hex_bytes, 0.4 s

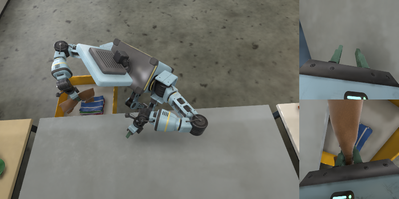R -613 1116 580, 2 100 -1, -62 1 78, 20. L -183 1061 280, -51 81 -30, 48 56 68, 40. Base. Camera 2000, -4 89 45, 100 5 0

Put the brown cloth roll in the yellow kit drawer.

6AFA9B8327F27F8A46DD6800800800800800800A27800800800
